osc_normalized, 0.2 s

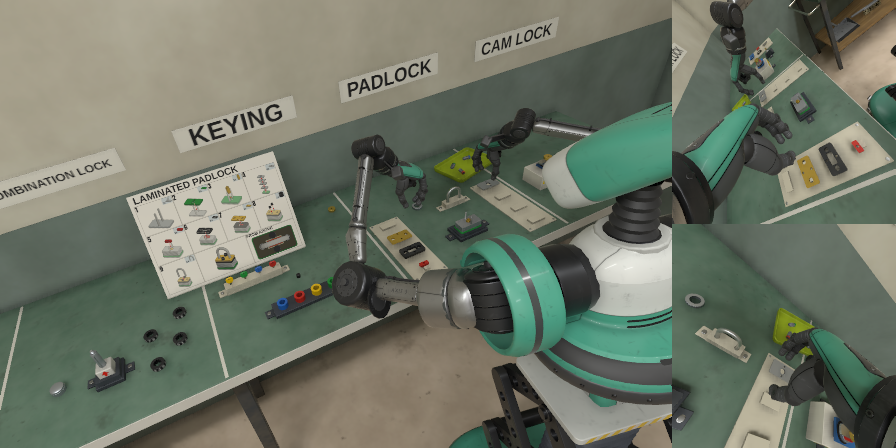R 647 -94 960, -1 -1 -100, 98 19 -1, 49, tips 15 15 124, 24 79 125, 7 79 125, -10 40 66, -22 39 59. L 512 198 1020, 1 0 -100, -20 98 -1, 19, tips 15 -30 124, 24 -64 126, 6 -64 125, -10 -40 66, -22 -39 59. Camera -357 510 1701, 78 -9 -62, -22 -97 -13

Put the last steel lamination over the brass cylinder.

[0.153, -0.140, -0.058, 0.013, -0.006, 0.002, -0.03, 0.000, 0.000, 0.000, 0.000, 0.000, 0.000, 0.000, 0.000, 0.000, 0.000, 0.000, 0.000, 0.000, 0.000, 0.000, 0.000, 0.000, 0.000, 0.000, 0.000, 0.000, 0.61, 0.000, 0.000, 0.000, 0.000, 0.000, 0.000, 0.000, 0.000, 0.000, 0.000, 0.000, 0.000, 0.000, 0.000, 0.000]
